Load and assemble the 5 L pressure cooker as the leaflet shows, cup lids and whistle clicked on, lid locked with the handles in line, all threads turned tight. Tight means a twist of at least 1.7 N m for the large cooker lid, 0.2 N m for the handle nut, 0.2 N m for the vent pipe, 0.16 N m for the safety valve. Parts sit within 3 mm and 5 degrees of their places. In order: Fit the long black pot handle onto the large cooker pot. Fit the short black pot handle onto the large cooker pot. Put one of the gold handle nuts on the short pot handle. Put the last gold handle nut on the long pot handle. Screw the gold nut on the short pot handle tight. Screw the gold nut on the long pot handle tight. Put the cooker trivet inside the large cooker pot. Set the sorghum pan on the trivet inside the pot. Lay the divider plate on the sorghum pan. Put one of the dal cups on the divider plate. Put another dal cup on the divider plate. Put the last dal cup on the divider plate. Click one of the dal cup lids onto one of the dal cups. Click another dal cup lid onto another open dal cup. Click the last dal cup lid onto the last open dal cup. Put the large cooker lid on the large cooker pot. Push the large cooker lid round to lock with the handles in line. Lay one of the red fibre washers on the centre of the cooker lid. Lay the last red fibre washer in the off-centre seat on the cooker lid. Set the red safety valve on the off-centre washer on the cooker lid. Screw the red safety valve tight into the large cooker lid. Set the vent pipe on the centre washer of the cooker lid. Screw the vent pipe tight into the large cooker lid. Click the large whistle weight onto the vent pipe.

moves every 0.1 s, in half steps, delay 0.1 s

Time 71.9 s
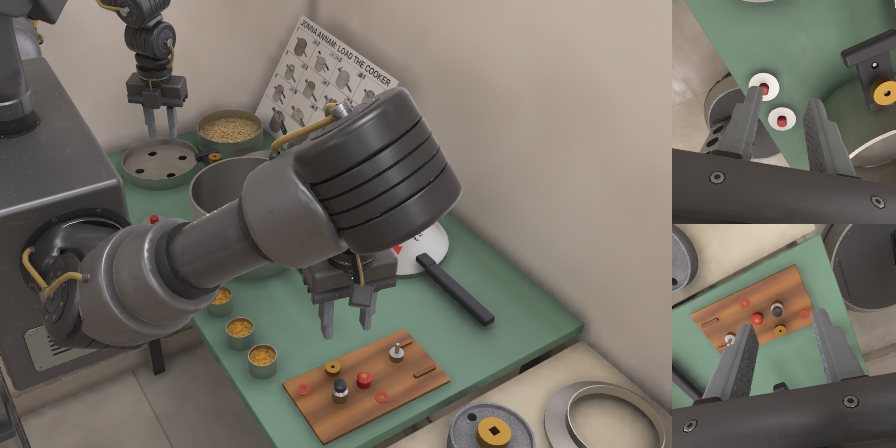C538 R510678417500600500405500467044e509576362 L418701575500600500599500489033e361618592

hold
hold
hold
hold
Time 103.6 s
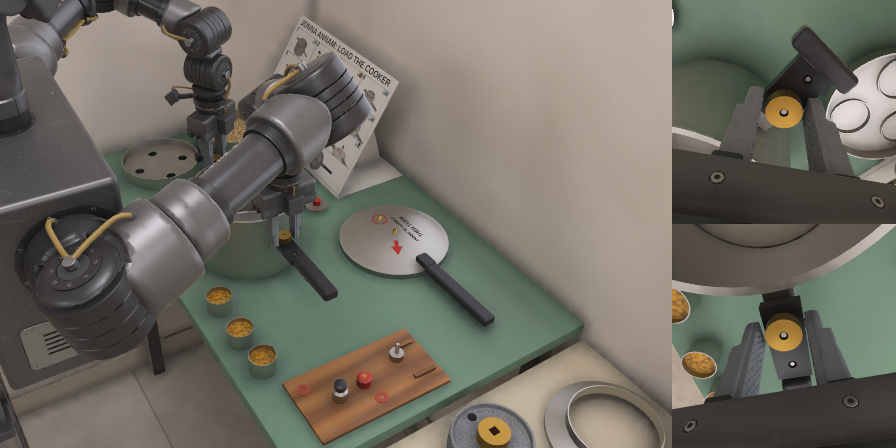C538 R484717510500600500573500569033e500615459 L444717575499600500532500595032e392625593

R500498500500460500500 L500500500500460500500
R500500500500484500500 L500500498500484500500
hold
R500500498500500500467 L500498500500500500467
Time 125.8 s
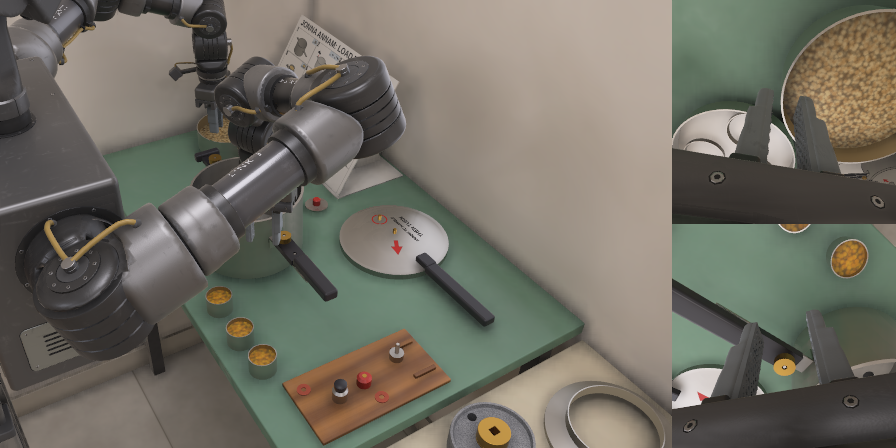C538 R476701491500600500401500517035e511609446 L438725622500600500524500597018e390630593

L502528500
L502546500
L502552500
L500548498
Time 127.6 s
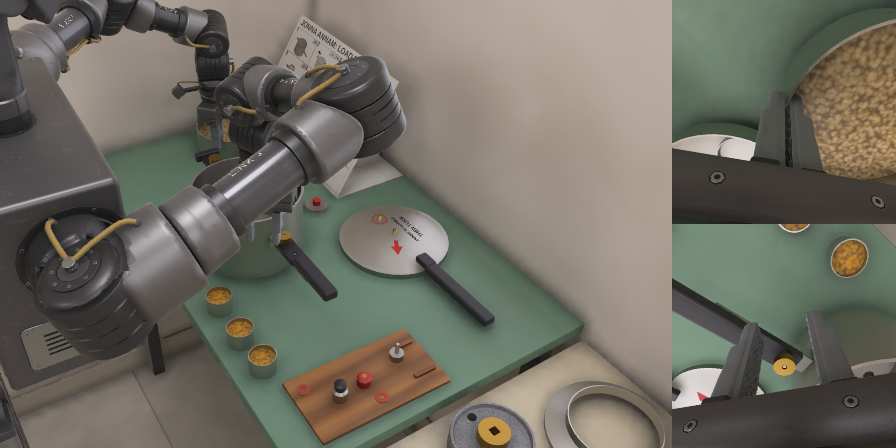C538 R476701491500600500401500517035e511609446 L438736622499600498524502597002e393636593

L507392470
L509392456504504497500
L511404443504522499500
L510418440502544500500
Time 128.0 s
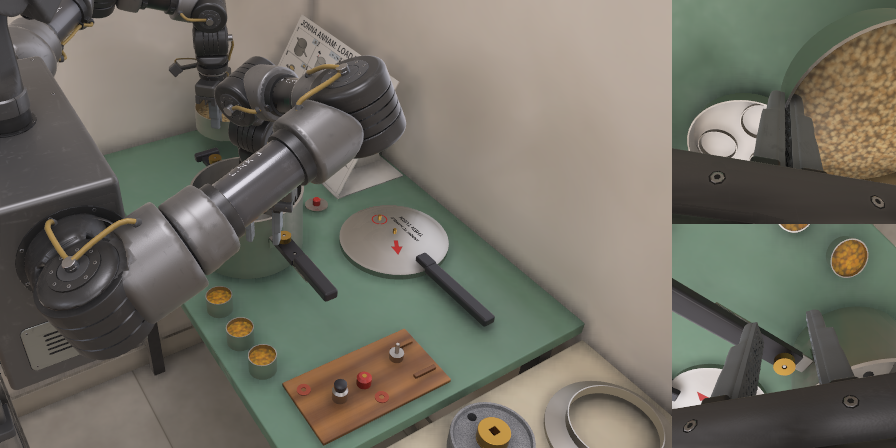C538 R476701491500600500401500517035e511609446 L439718617500600499525501597002e388627593

L512430435502562500500
L513436433502572498500e489458494
L515442429502578498500e495460493
L512446427502576500500e500454490
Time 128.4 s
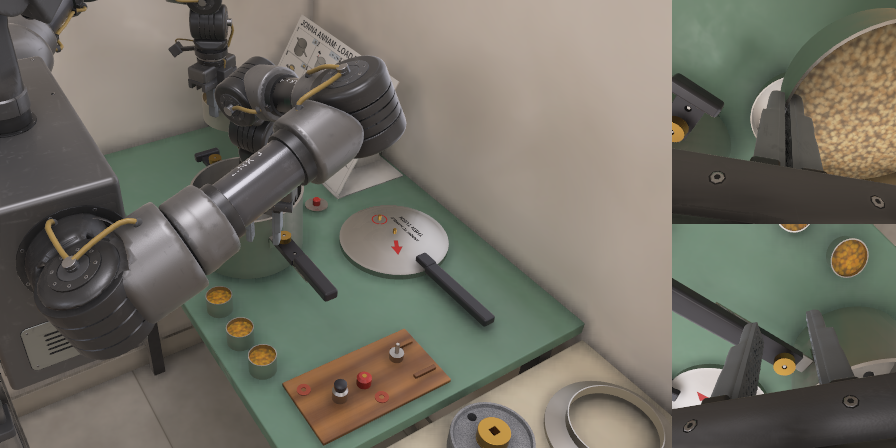C538 R476701491500600500401500517035e511609446 L441705605500600499558501582002e385619593

L514452425504576499500e506450487
L514456423504576497500e506450485
L515460418502576498500e508460487
L513464419500574498500e512468488
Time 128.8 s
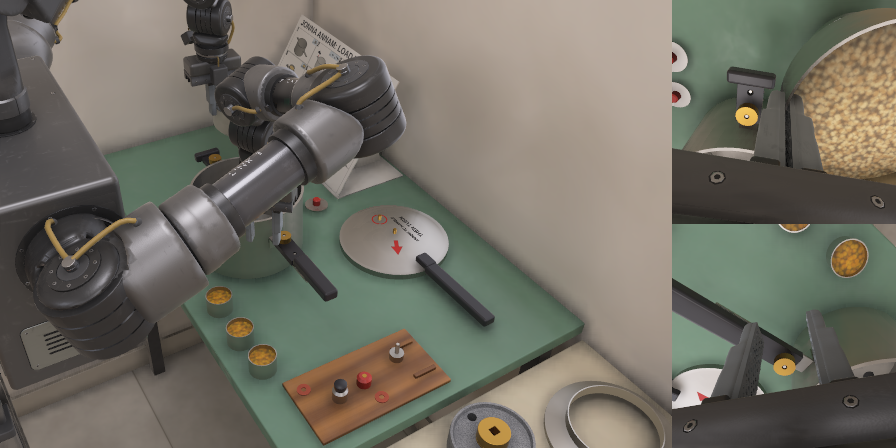C538 R476701491500600500401500517035e511609446 L444696591499600500591501542002e386610590

L515468416500576498500e518470487
L517474416499576496500e520472487
L516482414499574496500e526478488
L516490414499574496500e532482487
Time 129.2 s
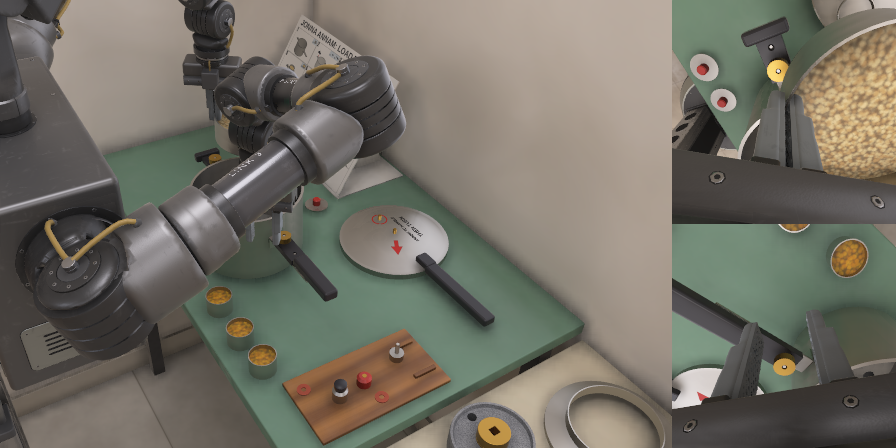C538 R476701491500600500401500517035e511609446 L446690575498600500600502491002e390604587

L515508416499576496500e538490488
L512528427499572496500e541506491
L508548452497554496500e536524498
L506564475497534496500e524546510
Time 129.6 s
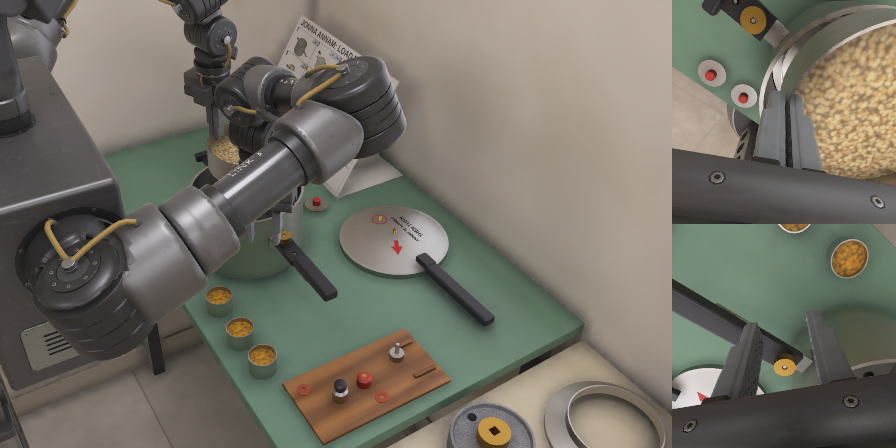C538 R476701491500600500401500517035e511609446 L449693558499600501580502440002e401603585

L501574494
L500574498497504496500
L500560500498500498500
L500540498
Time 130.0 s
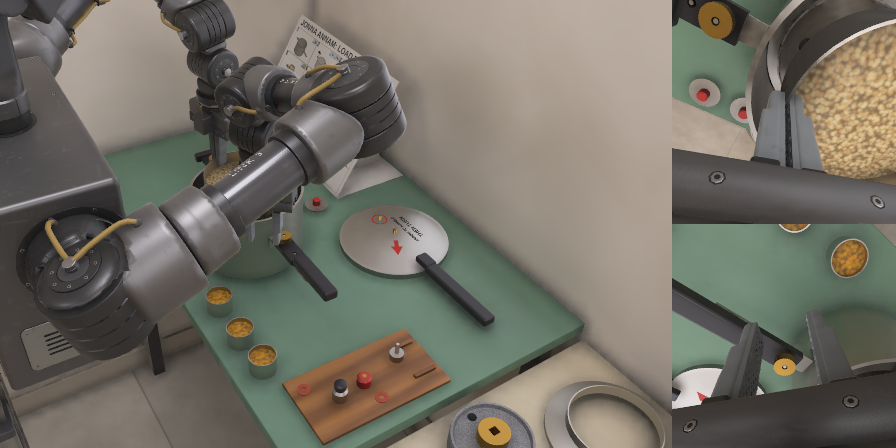C538 R476701491500600500401500517035e511609446 L449706556499600501573501432002e404611586

L502518498
hold
hold
L500496498497500496500
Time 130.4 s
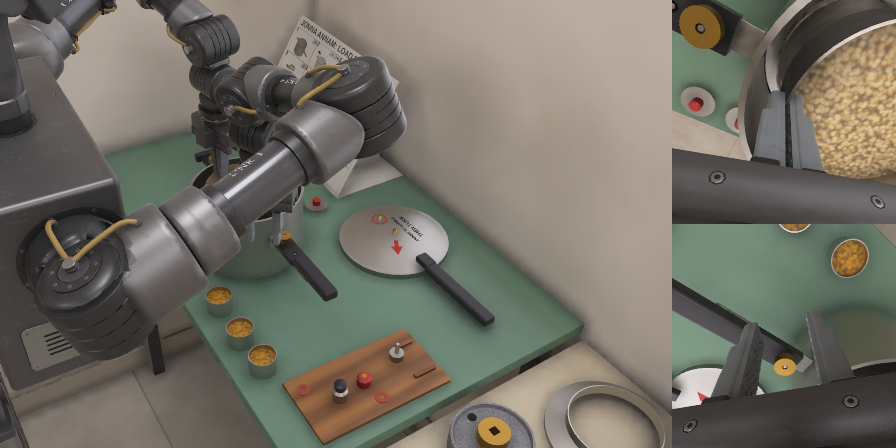C538 R476701491500600500401500517035e511609446 L449712556499600501573502432002e406615587

hold
L500494498497500496500
L500494498
L500502498497500496500
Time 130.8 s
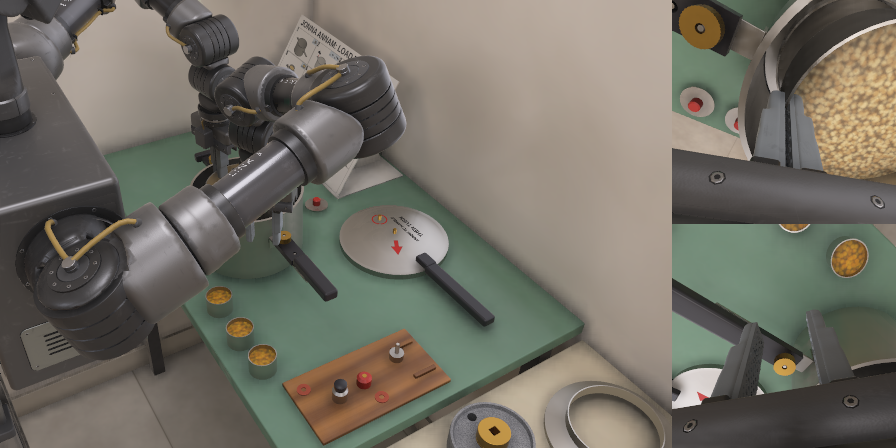C538 R476701491500600500401500517035e511609446 L449712556499600501573501432002e406615587

L500518498
L500538498495500497500
L502560498
L502566498e512544502
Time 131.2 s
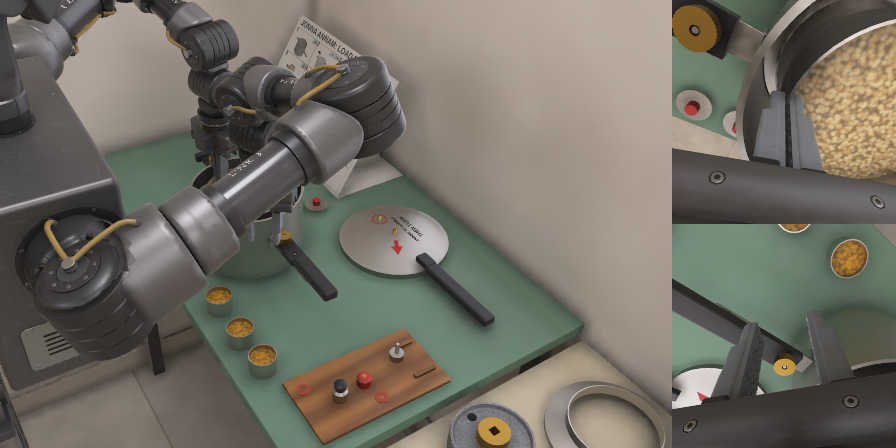C538 R476701491500600500401500517035e511609446 L449718556500600500573500432002e407621588

L502558498
L502538498
L499526496
L500512498
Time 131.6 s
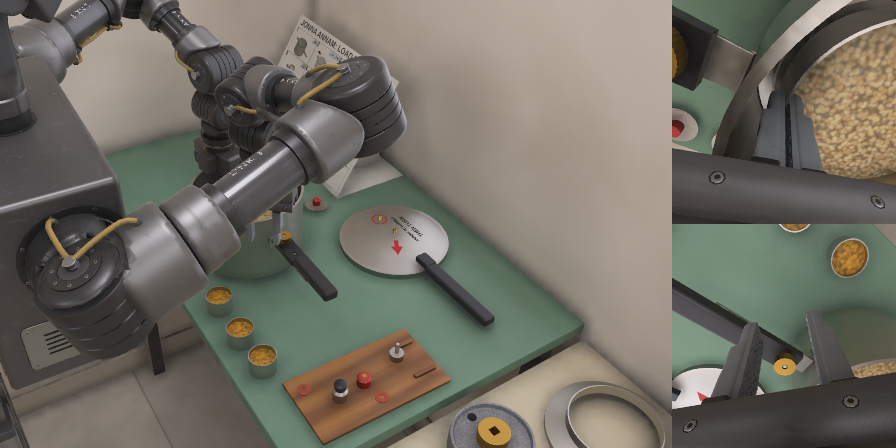C538 R477701491500600500401500517035e511609446 L450728556500600500573500432002e409626588

L500504498
hold
L502496498497500496500
hold
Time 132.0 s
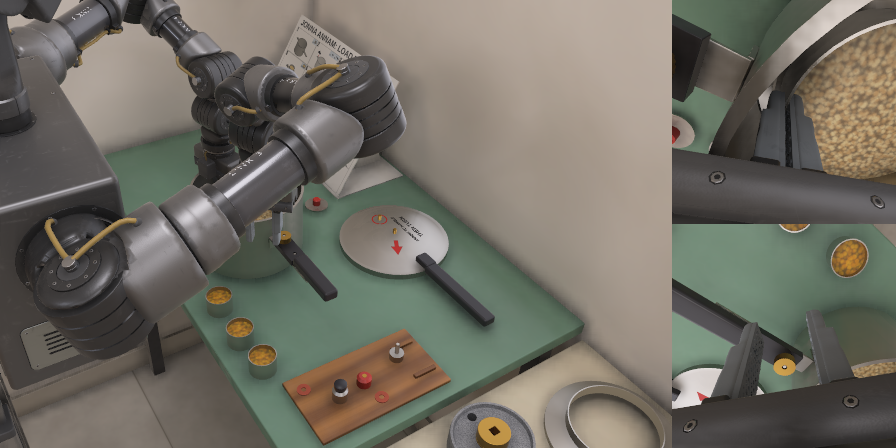C538 R476701491500600500401500517035e511609446 L450731556500600500573500432002e410628588

hold
L500496498500500500500
L500496500503500504500
L500500500510500509500
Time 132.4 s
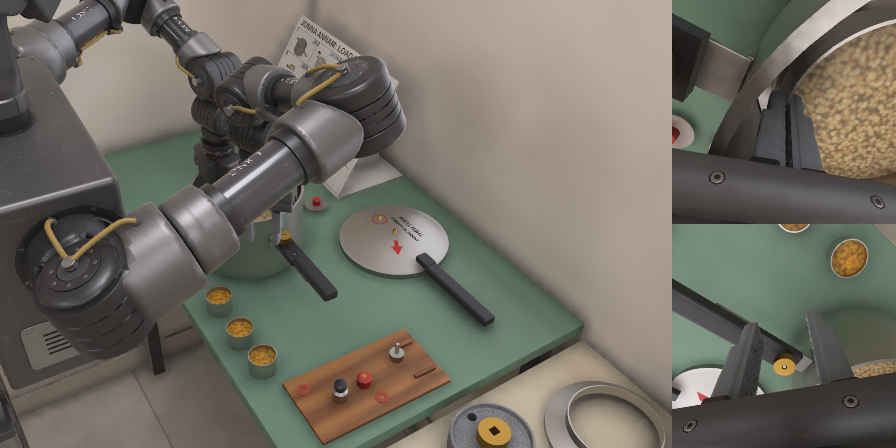C538 R476701491500600500401500517035e511609446 L450731556500600500573501432002e410628588

L500500500514500514500
L498504498517500517500
L496506501520500521500
L498508502517500517500
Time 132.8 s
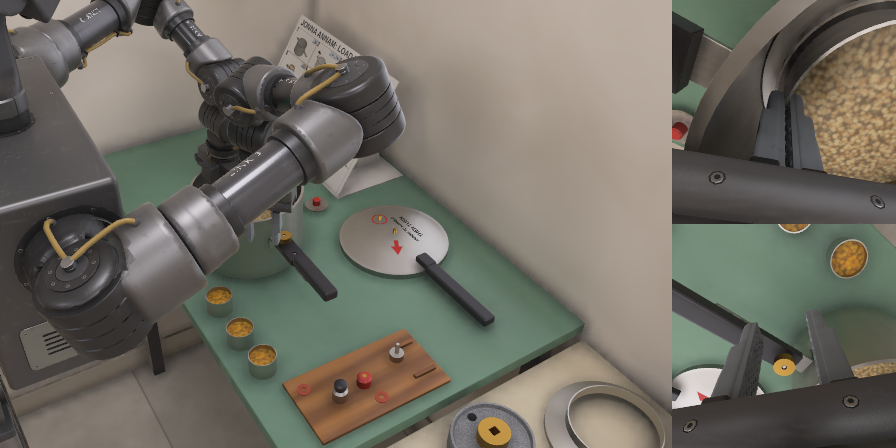C538 R476701491500600500401500517035e511609446 L450731556492599508573512433002e417627584

L498506500512502514500
L498504500
hold
hold
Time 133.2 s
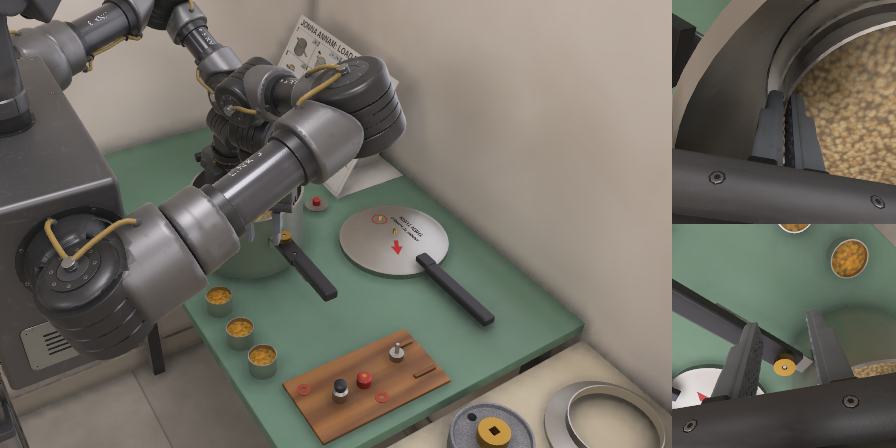C538 R476701491500600500401500517035e511609446 L450732556486598514572520433004e425627580

L500496500498500498500
hold
hold
hold
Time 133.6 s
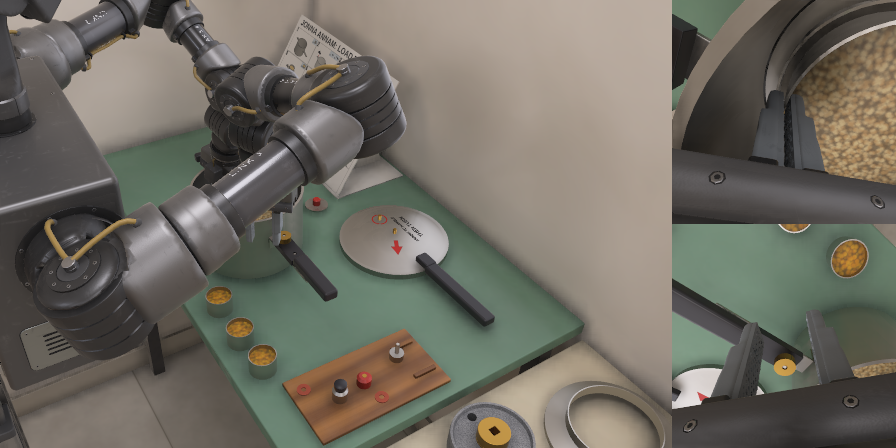C538 R476701491500600500401500517035e511609446 L450731556488599512572516433003e422627581

L498504500505500505510
L498504500505500505509
hold
hold
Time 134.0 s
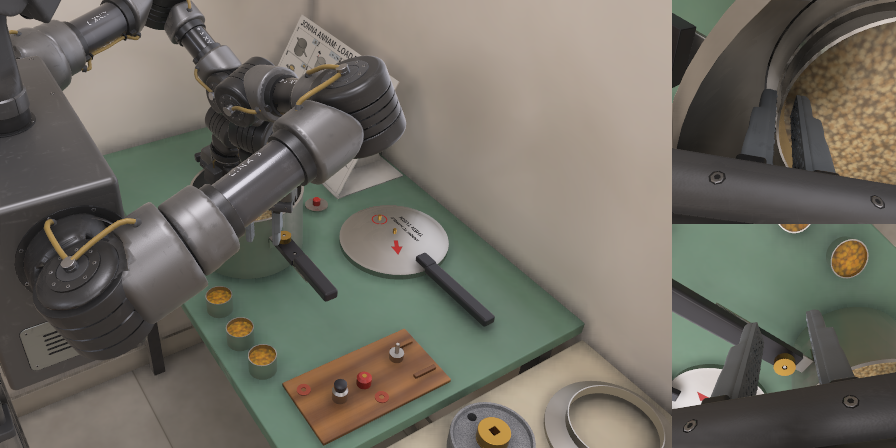C538 R476701491500600500401500517035e511609446 L450732556487598513572518433013e424627581

hold
hold
R496500488500498500500 L500488500505500507500
R493500473500492500500 L504476497507500507500
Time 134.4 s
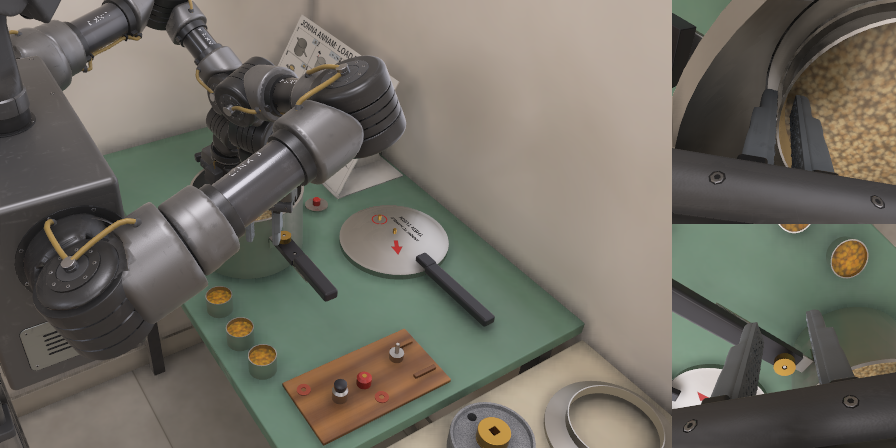C538 R476701490500600500401500516035e511609446 L449731556485598514571521433012e425627580

R490500449500484500500 L507452493505500503500
R487500433500480502500 L509430492500498498500
R486498439500482502500 L513404504495496495500
R489498457500488500500 L521386519495496493500e458406501
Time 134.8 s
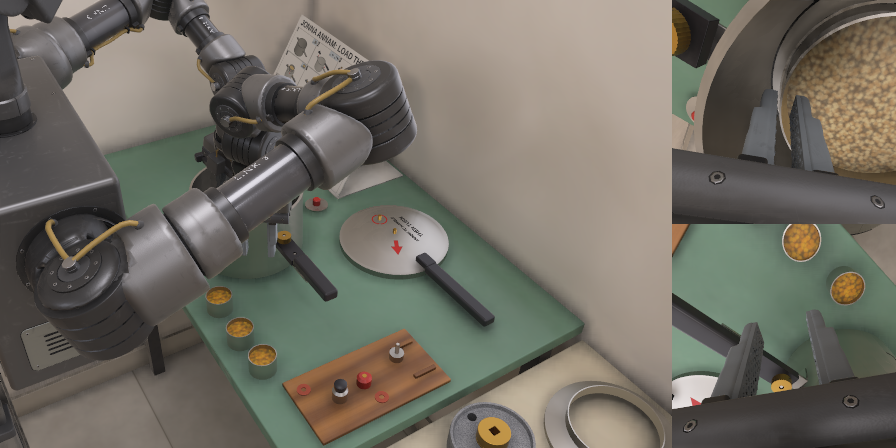C538 R474701481500600500400500506035e514609443 L451721555484597516572522434012e426622578

R495500481 L539390542493496493500e460402492
R497500492 L561408563493496493506e470426491
L579446584492494491500e487472496
L591484594492496491500e512506496
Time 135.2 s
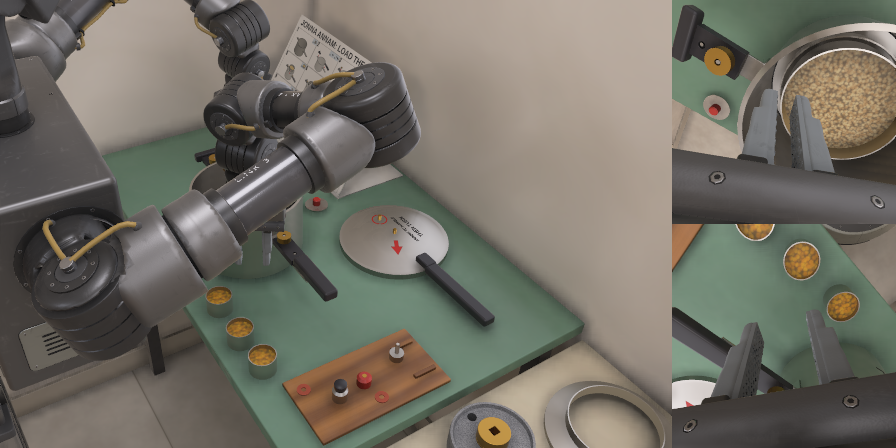C538 R473701477500600500400500503035e516609440 L460701564489599511575515435015e419605578

L591528598492496491500e534536494
L586558593492496491500e548562494
R500500500500498500500 L576586581494494491500e548590498
R500500500 L566602566494496491500e546602496
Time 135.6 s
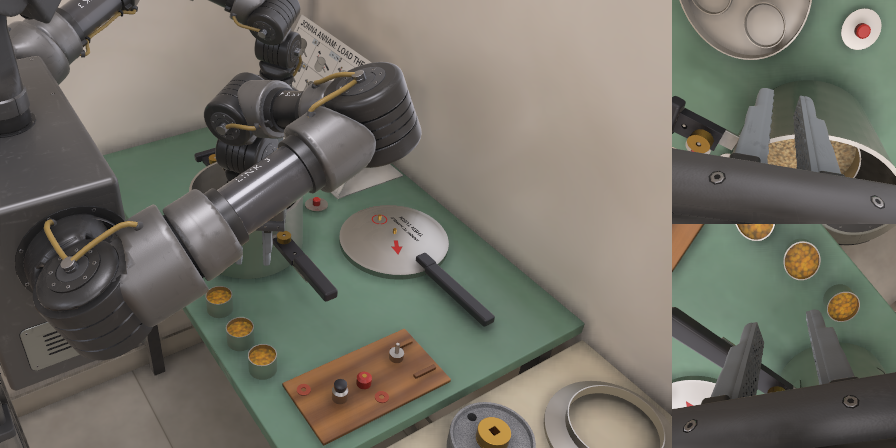C538 R473701477500600500400500503035e515608440 L477707582494600504577507437018e424610577

L548610547494496491500e538608496
R500500500 L532604531495496493500e526596498
L517580515497496494500
L507554505499498496500
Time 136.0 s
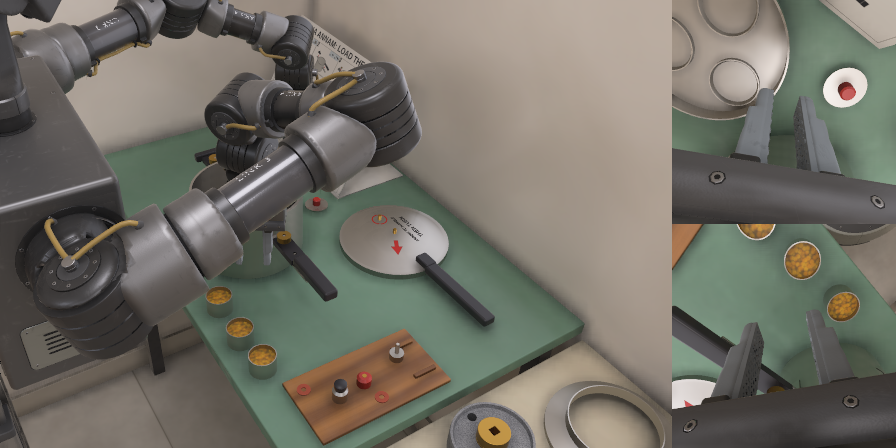C538 R473701477500600500400500502035e515608440 L486728591499600500580500440018e432633575

L502526500
hold
hold
hold
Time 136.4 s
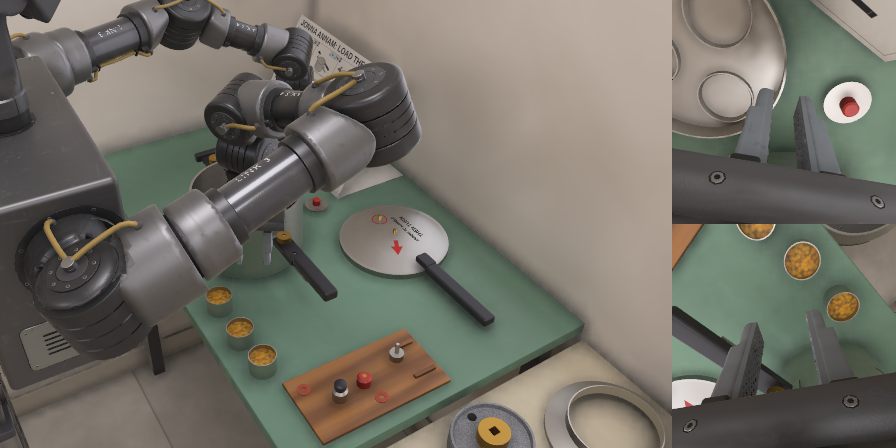C538 R473701477500600500400500502035e516608440 L486731591500600500580500440018e432635575

hold
L500514498
L500528500
L500546500
L502552502
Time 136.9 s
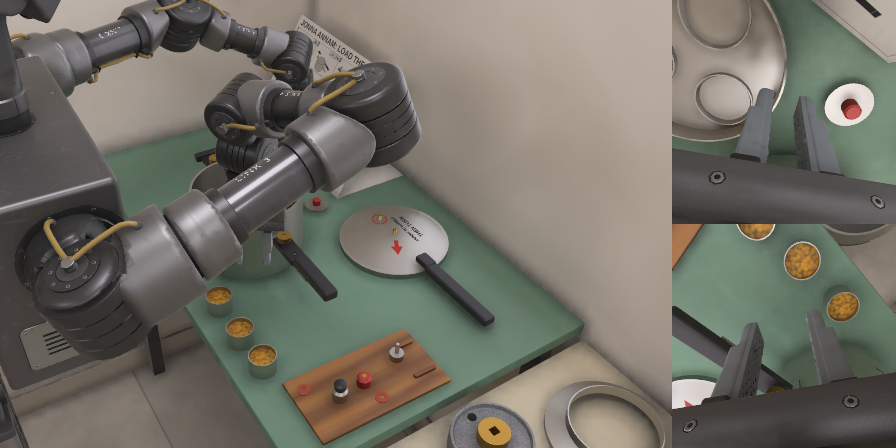C538 R473701477500600500400500502035e516608440 L486734591500600500580500440018e433637575

L502550500
L500538500
L500520500
L500508498
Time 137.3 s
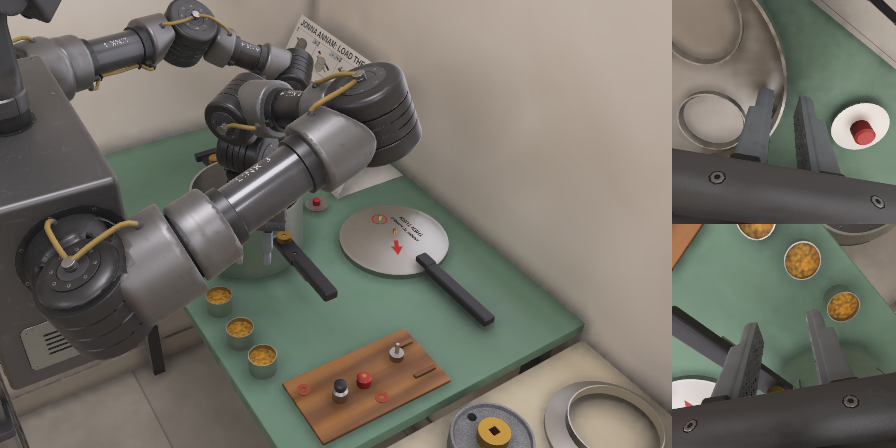C538 R473701477500600500400500502035e516608440 L487743592500600500580500440018e435643573

hold
L500500500500500500482
hold
hold
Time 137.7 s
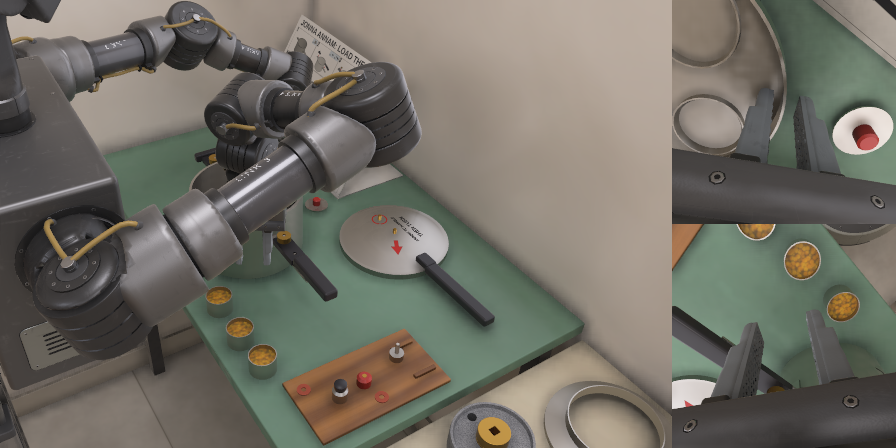C538 R473701477500600500400500502035e516608440 L487744591500600500580500440018e435644573

hold
hold
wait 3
L500486498
L500468498
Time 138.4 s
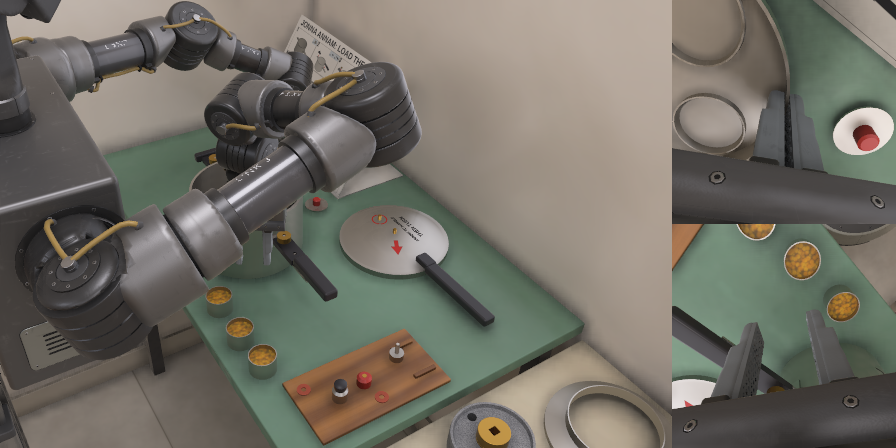C538 R473701477500600500400500502035e516608440 L487744591500600500580500440002e435644573

L500436500
L498410500
L498386498
L499374492
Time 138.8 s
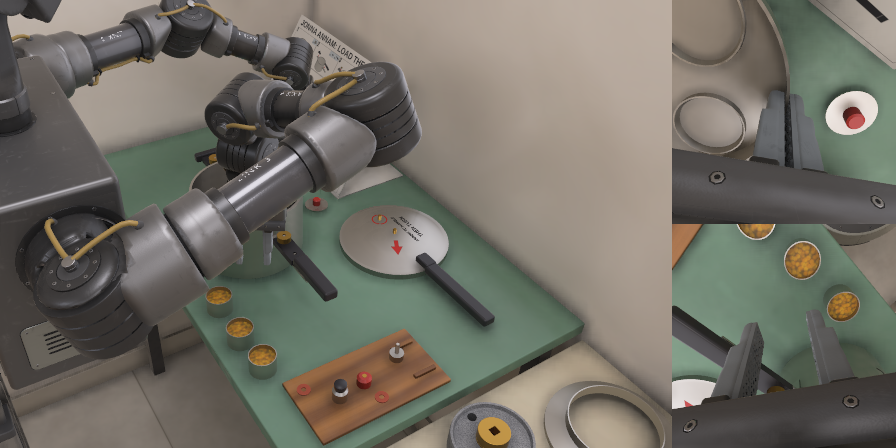C538 R473701477500600500400500502035e516608440 L487734592501600500580499440002e433637575

L499372480
L496376464e482414499
L493390436e479420497
L492408414e479432495
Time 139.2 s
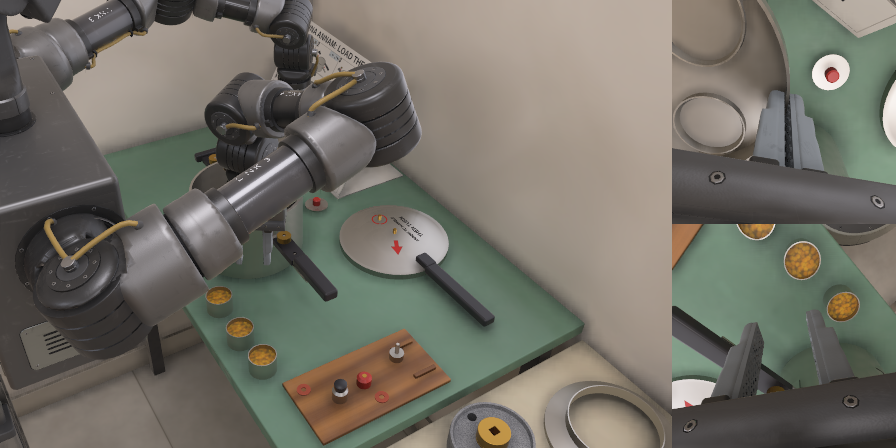C538 R473701477500600500400500502035e516608440 L486707587501600500580499440002e427617577

L491434394e488438488
L488458380e499452484
L489480370e509470482
L488494368e520476476
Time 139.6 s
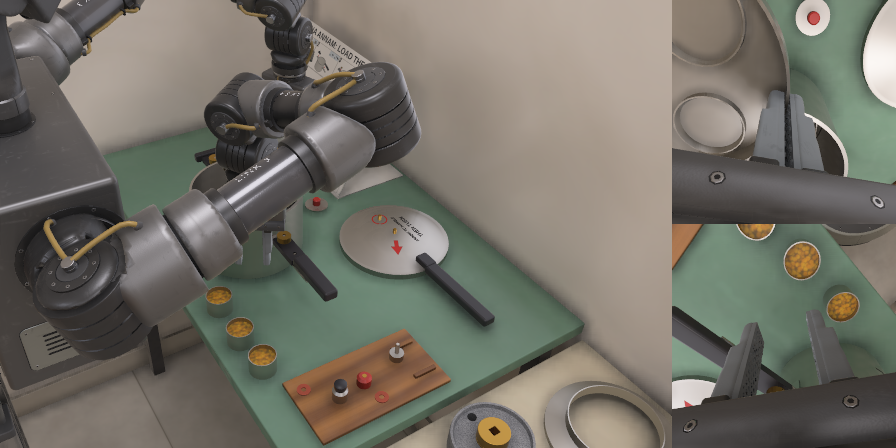C538 R473701477500600500400500502035e516608440 L484695566501600500580499440002e426608574

L488504368e531478468
L489512370e539486465
L490528378e547506466
L491544394e550524469
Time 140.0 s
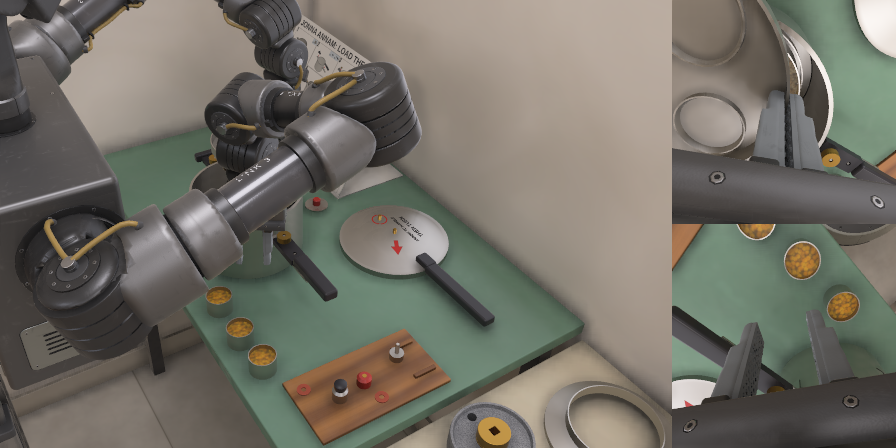C538 R473701477500600500400500502035e516608440 L482696544501600500580499440002e430605570

L493562430e543538479
L497570468
L499562494
L498544500
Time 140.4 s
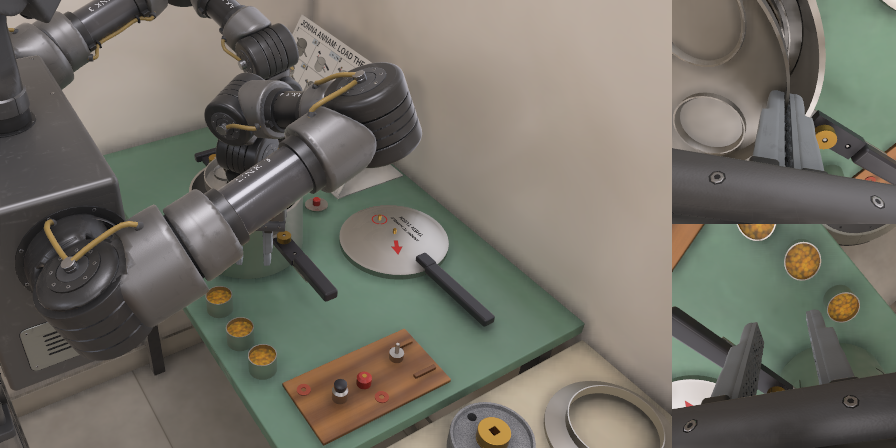C538 R473701477500600500400500502035e516608440 L481706530500600500580500440002e438611566

L498522500
hold
hold
hold
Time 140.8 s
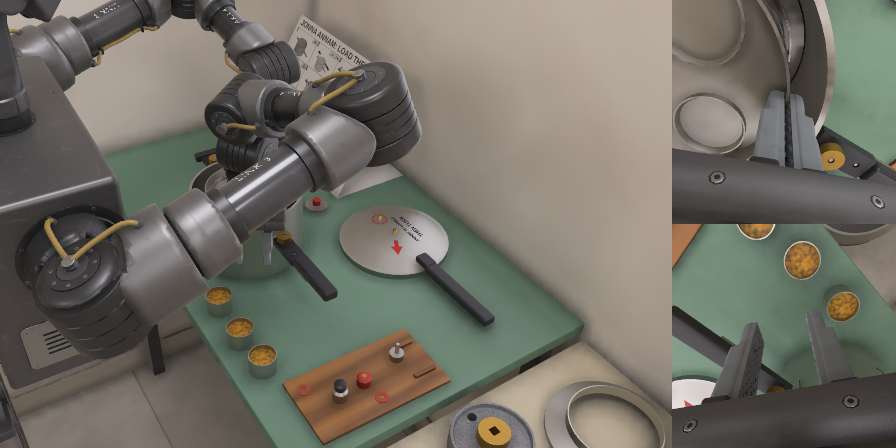C538 R473701477500600500400500502035e516608440 L481712530501600499580499440002e439616566

hold
L500512502500498502500
L500528500502498502500
L500548500502496502500
